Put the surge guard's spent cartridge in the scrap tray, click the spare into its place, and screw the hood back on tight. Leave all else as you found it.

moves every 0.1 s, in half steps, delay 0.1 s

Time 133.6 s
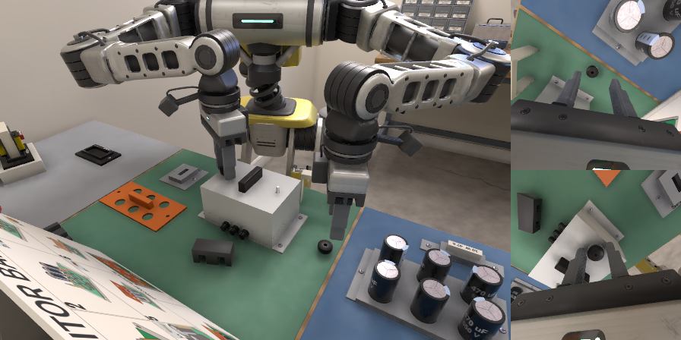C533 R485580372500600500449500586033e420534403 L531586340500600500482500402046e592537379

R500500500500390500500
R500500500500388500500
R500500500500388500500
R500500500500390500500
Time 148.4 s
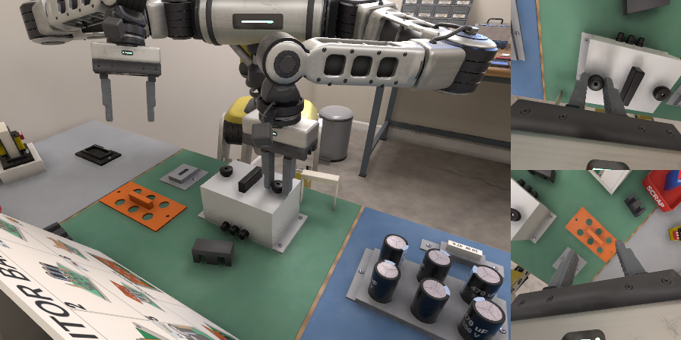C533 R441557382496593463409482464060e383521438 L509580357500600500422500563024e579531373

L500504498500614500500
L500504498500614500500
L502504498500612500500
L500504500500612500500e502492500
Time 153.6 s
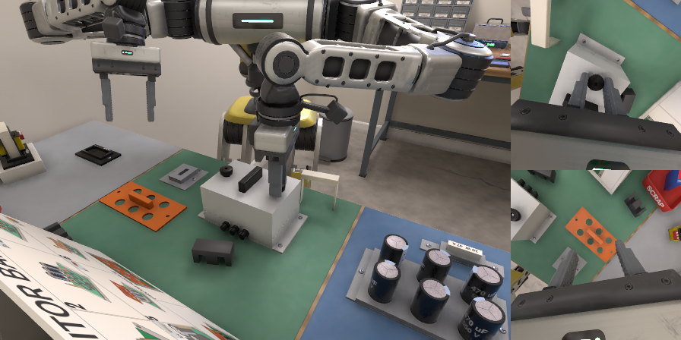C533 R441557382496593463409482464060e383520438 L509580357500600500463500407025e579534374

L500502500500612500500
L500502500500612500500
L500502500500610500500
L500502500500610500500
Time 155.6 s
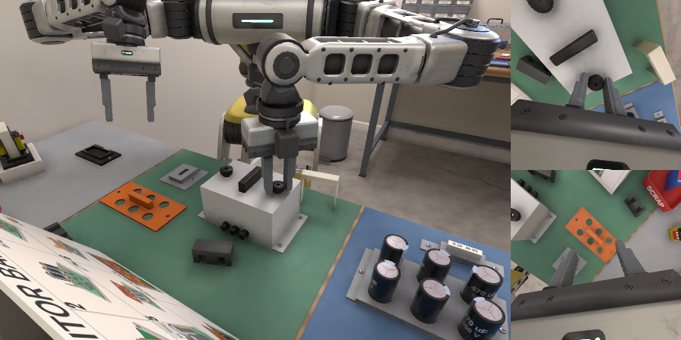C533 R441557382496593463409482464060e383520438 L509580357500600500599500516025e579529373

L500502500500612500500
L500502500500610500500
L500502500500610500500
L500502500500612500500
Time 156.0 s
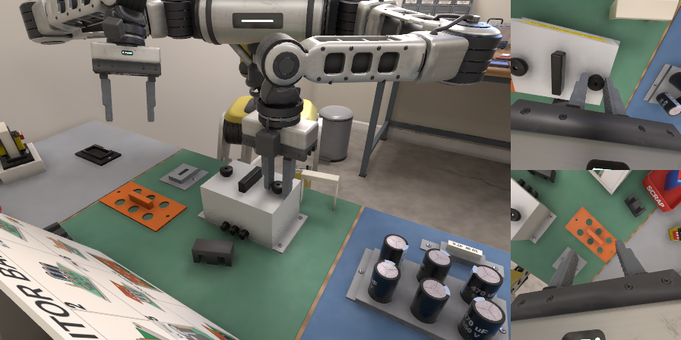C533 R441557382496593463409482464060e383520438 L509580357500600500578500438025e579528373

L500502500500604500500
L500502500500564500500
L500502500500524500500
hold
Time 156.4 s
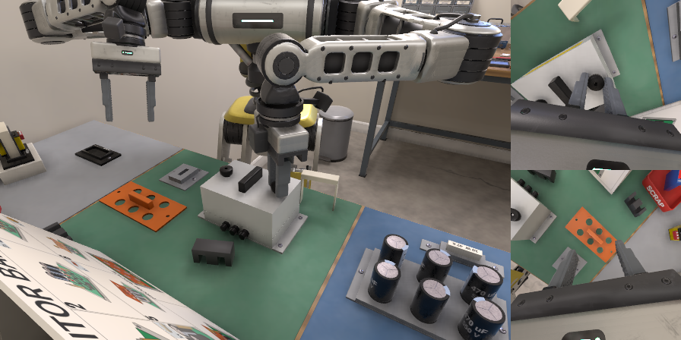C533 R441557382496593463409482464060e383520438 L509580357500600500529500404025e579527373

hold
L500500500500452500510
L500500500500406500508
L500500500500390500500
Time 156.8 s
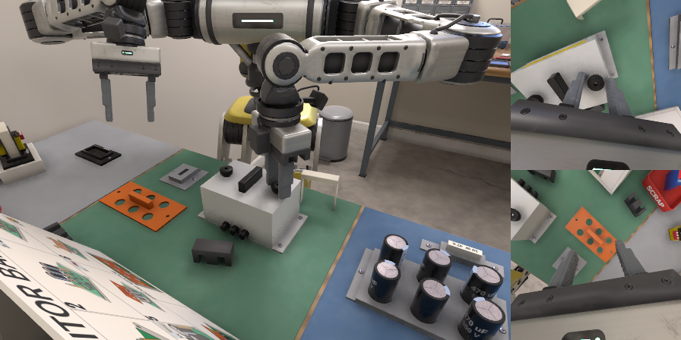C533 R441557382496593463409482464060e383520438 L509580357500600500550500414034e579527373

L500500500500390502500e500498500
L500500500500388500500
L500500500500388500500
L498500500500390500500
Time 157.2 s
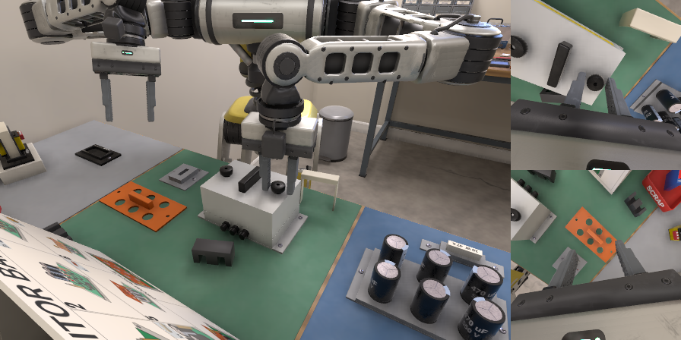C533 R441557382496593463409482464060e383520438 L509580357500600500598500479033e579528373

L500500500500390500500
L500500500500388500500
L500500500500388500500
L500500500498390500500
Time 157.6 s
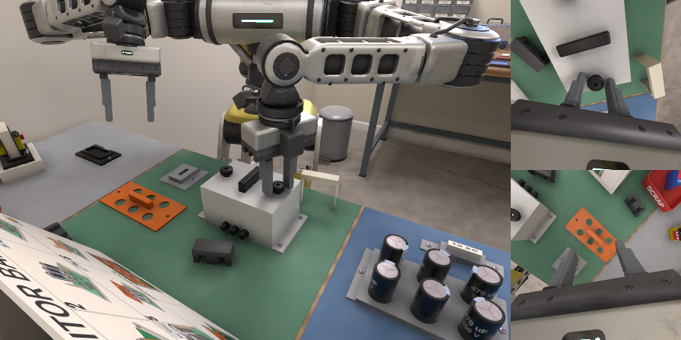C533 R441557382496593463409482464060e383520438 L509580357500600500581500559033e579529373

L500500500498390500500
L500500500500388500500
L500500500500388500500
L500500500500390500500e502496500
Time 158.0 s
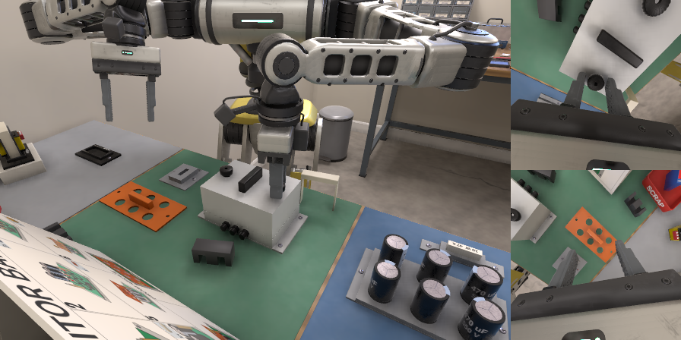C533 R441557382496593463409482464060e383520438 L509580357500600500511500599033e579530373

L500500500500390502500
L500500500500388502500
L500500500500388500500
L500500500500390500500
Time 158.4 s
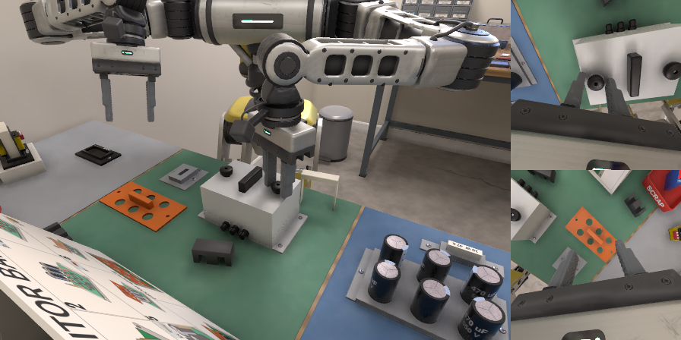C533 R441557382496593463409482464060e383521438 L509580357500600500433500575033e579530373

L500500500500390500500
L500500500500390500500
L500500500500390500500
L500500500500388500500
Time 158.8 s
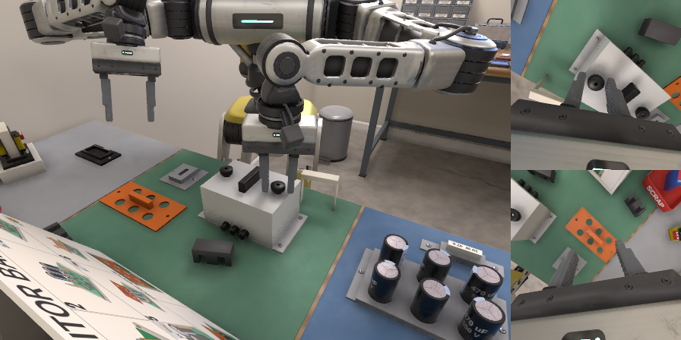C533 R441557382496593463409482464060e383521438 L509580357500600500400500501033e579531373

L500500500500388500500
L500500500500390500500
L500500500500390500500
L500500500500388500500
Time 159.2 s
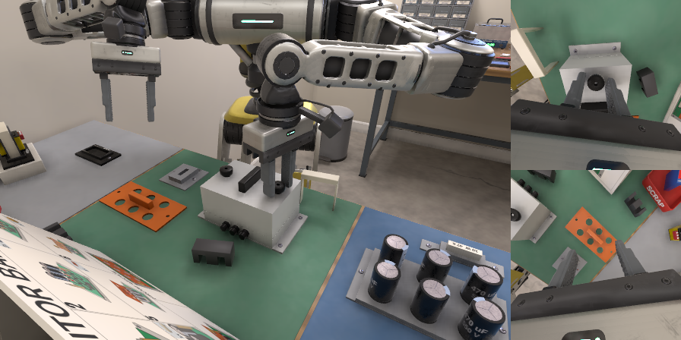C533 R441557382496593463409482464060e383521438 L509580357500600500432500427033e579533374

L500500500500404500467
L500500500500482500500
L500500500500564500500
L500500500500604500500
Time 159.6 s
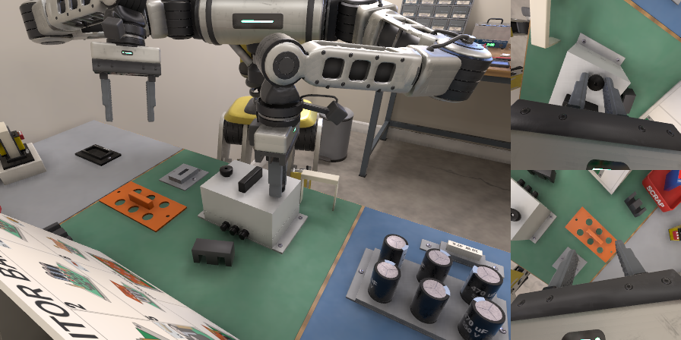C533 R441557382496593463409482464060e383521438 L509580357500600500463500407025e579534374

L500502500500612500500e500486498
L500502500500612500500
L500502500500610500500
L500502500500610500500
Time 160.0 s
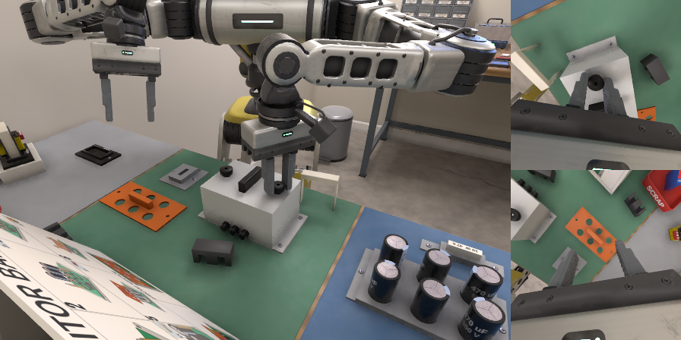C533 R441557382496593463409482464060e383521438 L509580357500600500406500465024e579532373

L500500500500612500500
L500500500500612500500
L500502500500610500500
L500502500500610500500
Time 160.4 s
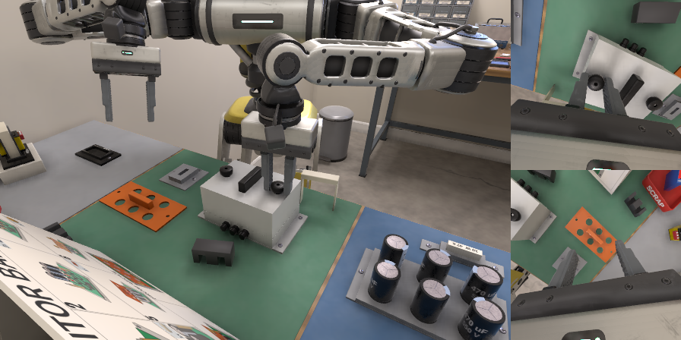C533 R441557382496593463409482464060e383521438 L509580357500600500411500546024e579531373

L500502500500612500500
L500502500500612500500
L500500500500610500500
L500500500500610500500
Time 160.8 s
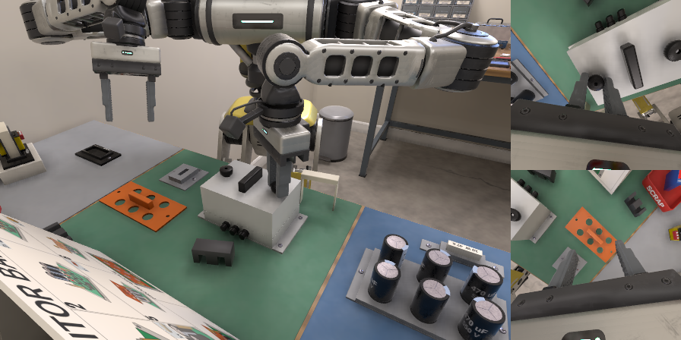C533 R441557382496593463409482464060e383521438 L509580357500600500474500597024e579530373

L500502500498612500500
L500502500498612500500
L500502500498612500500
L500502500498612500500
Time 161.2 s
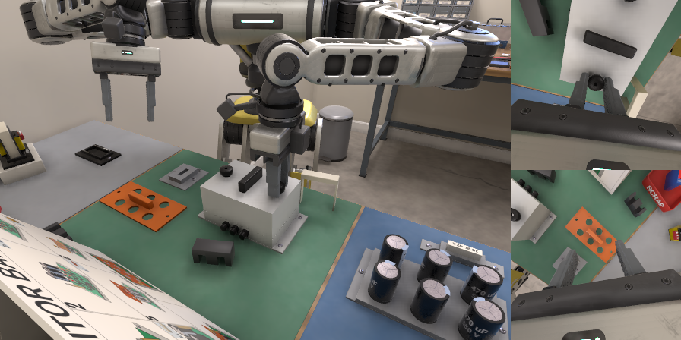C533 R441557382496593463409482464060e383521438 L509580357500600500554500584024e579530373

L500500500498610500500
L500500500498610500500
L500502500498612500500
L500502500500612500500e502492500
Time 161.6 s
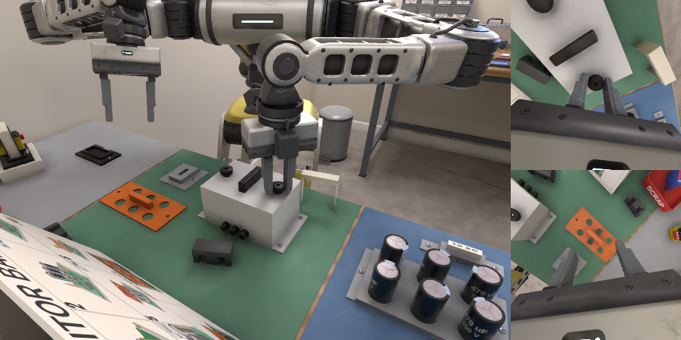C533 R441557382496593463409482464060e383521438 L509580357500600500599500516024e579529373

L500502500500612500500
L500502500500610500500
L500500500500610500500
L500500500500612500500
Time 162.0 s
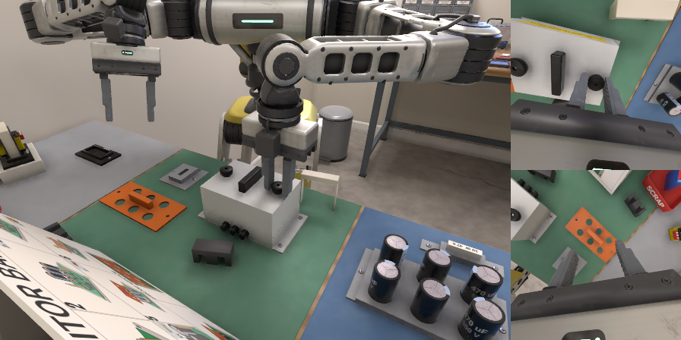C533 R441557382496593463409482464060e383521438 L509580357500600500578500438024e579528373

L500500500500604500500
L500500500500564500500
L500500500500522500500
L500500500500504500500
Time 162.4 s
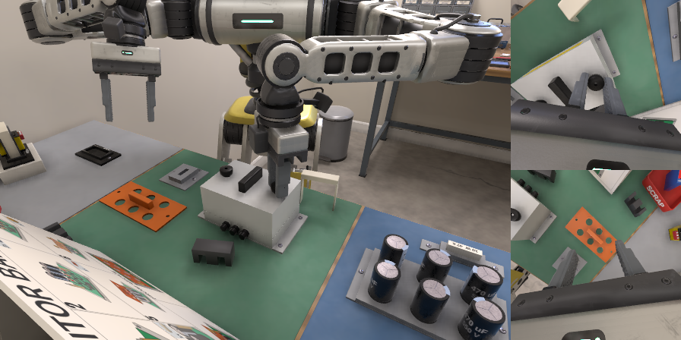C533 R441557382496593463409482464060e383521438 L509580357500600500529500404024e579527373

hold
L500500500500492500510
L500500500500454500508
L500500500500412500500
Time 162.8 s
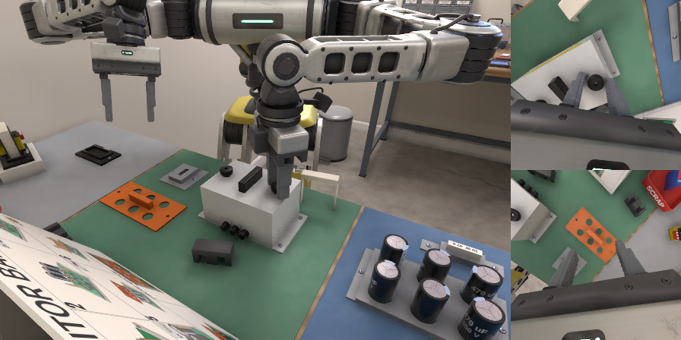C533 R441557382496593463409482464060e383521438 L509580357500600500535500406034e579527373

L500500500500392500500
L500500500500390500500
L500502500500390500500e500500500
L500502500500390500500
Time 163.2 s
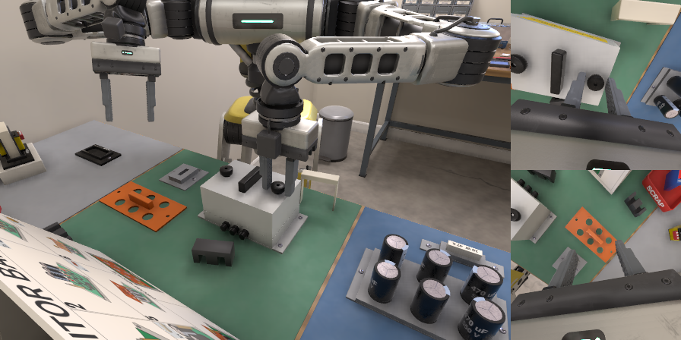C533 R441557382496593463409482464060e383521438 L509580357500600500591500459032e579528373

L500500500500388502500
L500500500500388502500
L500500500500390500500
L500500500500390500500
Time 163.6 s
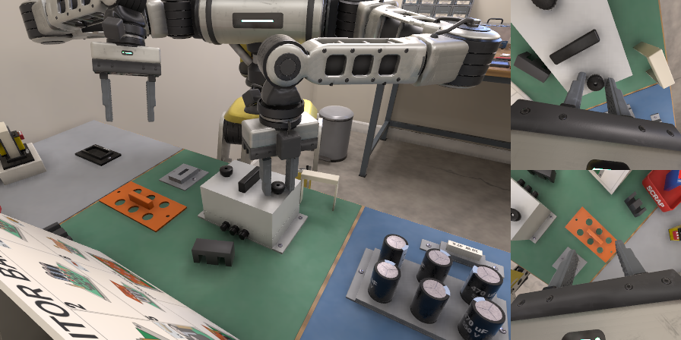C533 R441557382496593463409482464060e383520438 L509580357500600500591500541032e580529373

L500500500500388500500
L500500500500388500500e502496500
L500500500500390500500
L500498500500390500500
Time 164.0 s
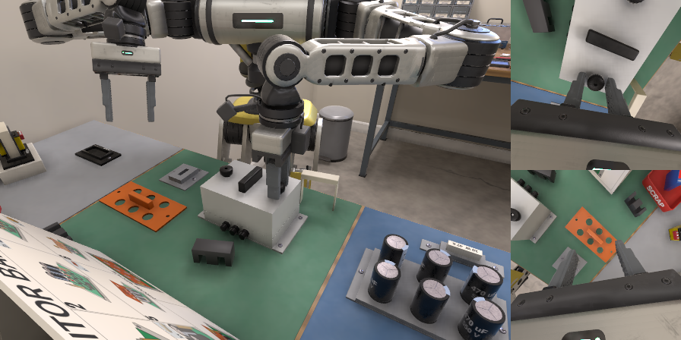C533 R441557382496593464409482464060e383520438 L509580357500600500531500595032e579529373

L500500500500388500500
L500500500500388500500
L500500500500390500500
L500500500500390500500
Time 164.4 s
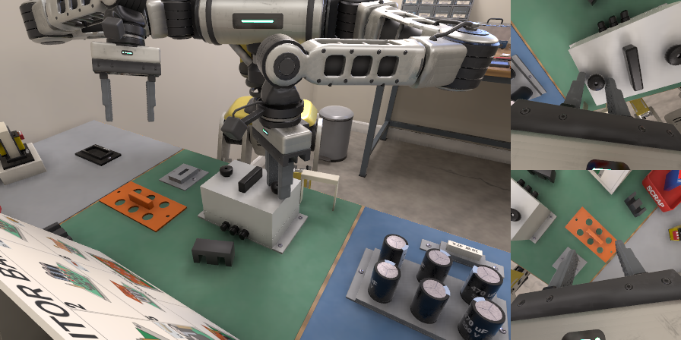C533 R441557382496593463409482464060e383520438 L509580357500600500450500587032e579530373

L500500500500390500500
L500500500500388500500
L500500500500388500500
L500500500500390500500
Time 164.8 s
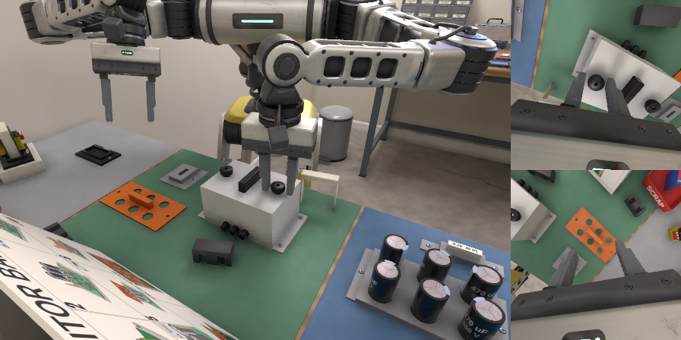C533 R441557382496593463409482464060e383520438 L509580357500600500402500521032e579531373

L500500500500390500500
L500500500500390500500
L500500500500388500500
L500500500500388500500
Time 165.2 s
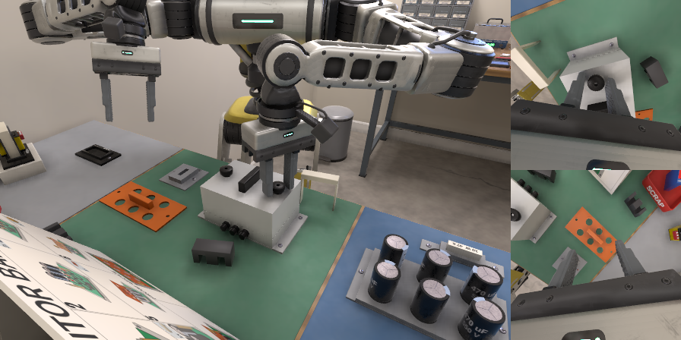C533 R441557382496593463409482464060e383520438 L509580357500600500418500442032e579533374

L500500500500390500500e500500500
L500500500500404500467
L500500500500482500500
L500502500500564500500
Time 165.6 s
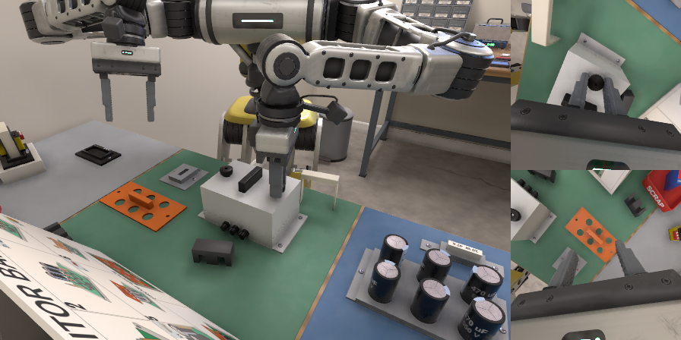C533 R441557382496593463409482464060e383520438 L509580357500600500475500403024e579534374

L500502500500604500500
L500502500500612500500
L500502500500612500500
L500502500500610500500
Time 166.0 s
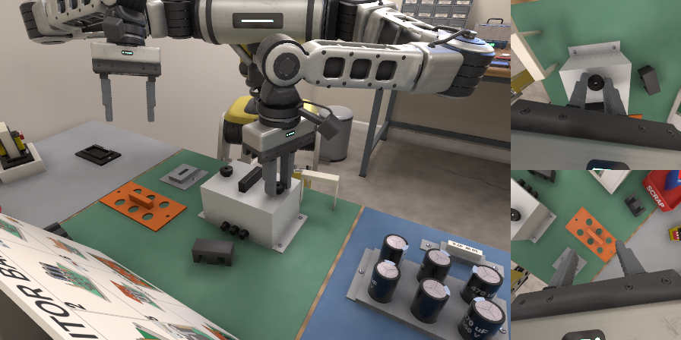C533 R441557382496593463409482464060e383520438 L509580357500600500416500446024e579533374

L500502500500610500500
L500502500500612500500
L500502500500612500500
L500502500500610500500
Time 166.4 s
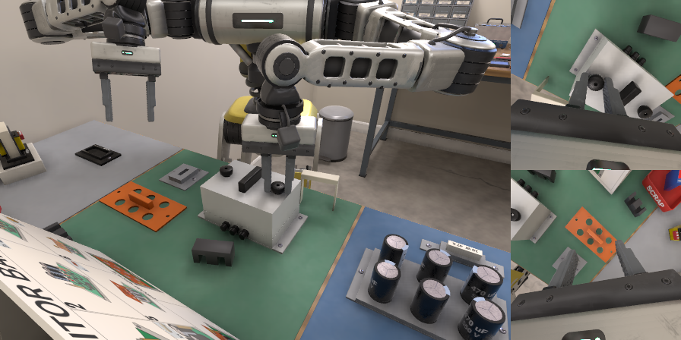C533 R441557382496593463409482464060e383520438 L509580357500600500404500527024e579532373

L500502500500610500500
L500502500500612500500
L500502500500612500500
L500502500500610500500
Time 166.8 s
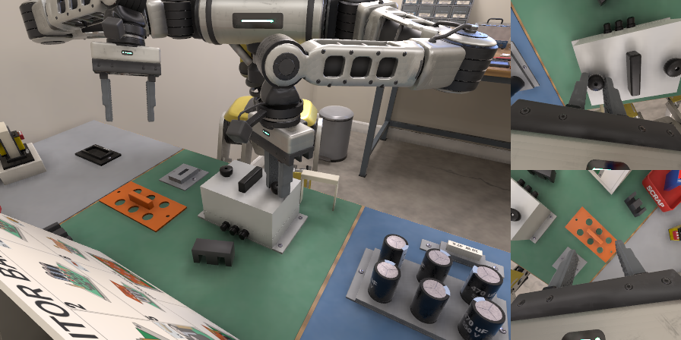C533 R441557382496593463409482464060e383520438 L509580357500600500455500589024e579531373

L500502500500610500500
L500502500500612500500
L500502500500612500500
L500502500500612500500
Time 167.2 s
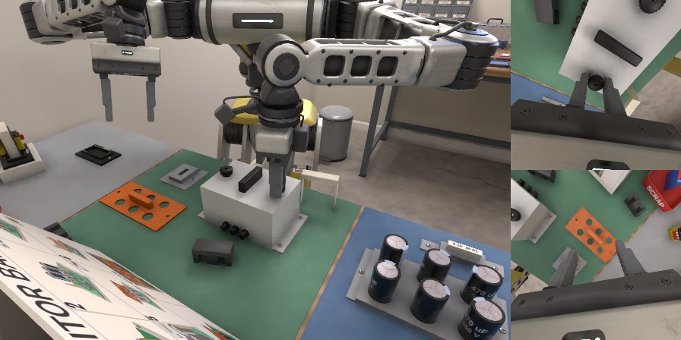C533 R441557382496593463409482464060e383520438 L509580357500600500536500593024e579530373

L500502500500610500500
L500502500500610500500e504488500
L500502500500612500500
L500502500500612500500
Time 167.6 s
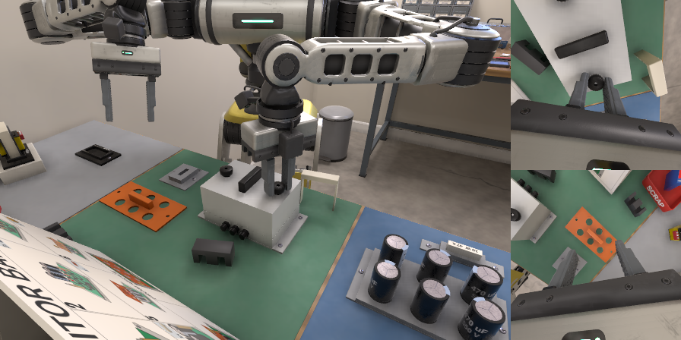C533 R441557382496593463409482464060e383520438 L509580357500600500593500536024e579528373

L500502500500610500500
L500502500500610500500
L500502500500612500500
L500502500500612500500
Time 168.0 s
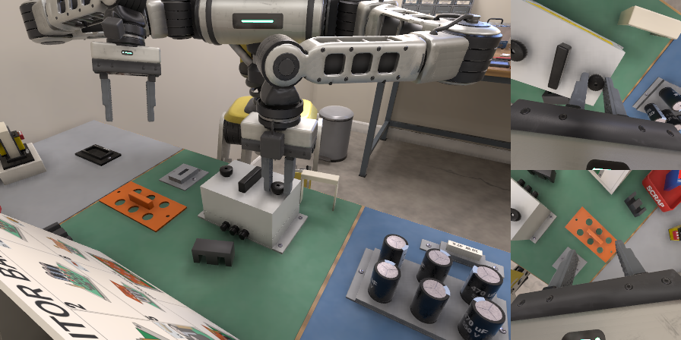C533 R441557382496593463409482464060e383521438 L509580357500600500589500455024e579528373

L500502500500612500500
L500502500500604500500
L500502500500564500500
L500502500500522500500
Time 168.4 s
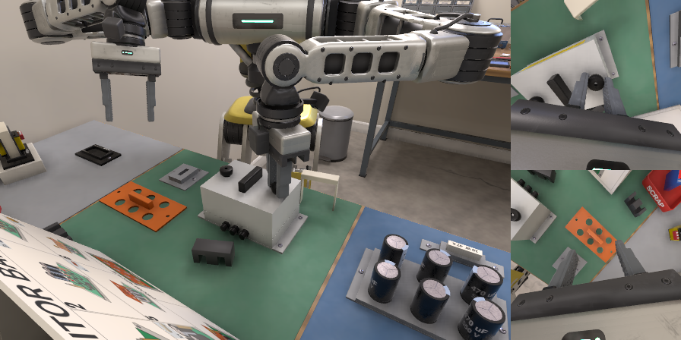C533 R441557382496593463409482464060e383521438 L509580357500600500533500406024e579527373

L500502500500504500500
hold
L500502500500492500510
L500502500500454500509
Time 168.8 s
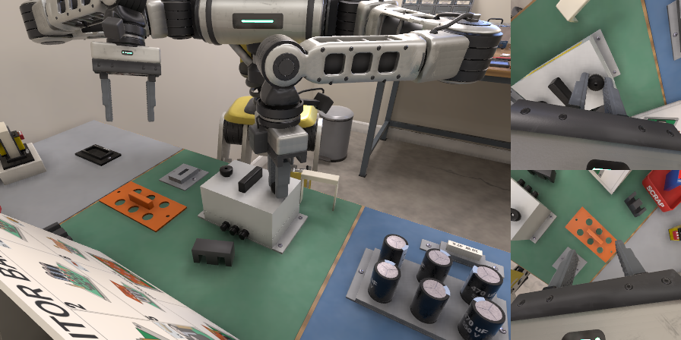C533 R441557382496593463409482464060e383521438 L509580357500600500529500404024e579527373

L500502500500414500500
L500498500500398500500
L500498500500394500500
L500500500500394500500
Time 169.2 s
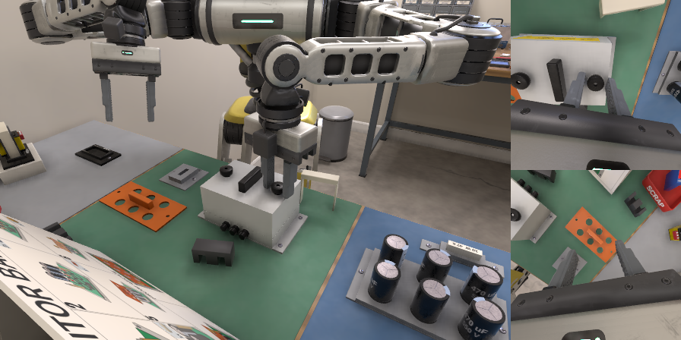C533 R441557382496593463409482464060e383521438 L509580357500600500579500439033e579528373

L498500500500394500500
L498500500498394500500e502494500
L500500500498394500500
L500500500500394502500
